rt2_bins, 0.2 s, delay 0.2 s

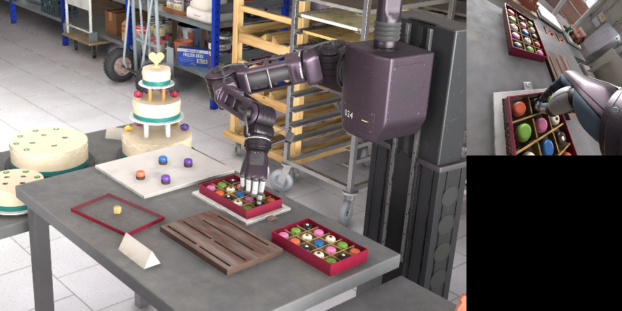R 408 -3 36, 0 0 -100, 61 79 0, 0, tips 13 30 105, 13 48 106, 5 37 62, -8 34 55, -18 33 50. Base. Camera 1372 1408 828, -49 -79 -37, -85 52 3

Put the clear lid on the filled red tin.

0 128 128 135 128 128 128 255 128 128 128 128 128 128 128 128 128 128 128 128 128 128 128 128 128 128
